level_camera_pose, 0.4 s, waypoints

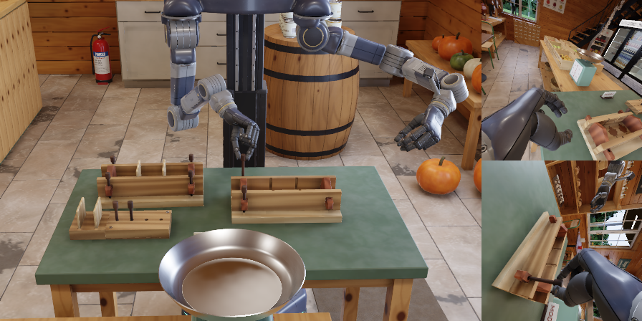R 13 751 1598, -8 74 -66, 99 -3 -15, 3, tips 15 32 125, 16 57 127, 7 44 66, -10 41 59, -22 40 54. L 454 683 1550, -78 62 -2, -3 -1 100, 31, tips 15 -24 125, 24 -69 125, 6 -70 125, -10 -40 66, -21 -40 59. Base. Camera 895, 0 43 90, 100 0 0
R503688649492574434599497485003t500500500i500500500m500500500r500500500l500500500 L613671638422562498497499600031t500500500i500500500m500500500r500500500l500500500 B500500500

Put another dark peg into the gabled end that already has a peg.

R503690649492574434599497485000t501508498i501492497 Lm501499500l499500499 B501501500
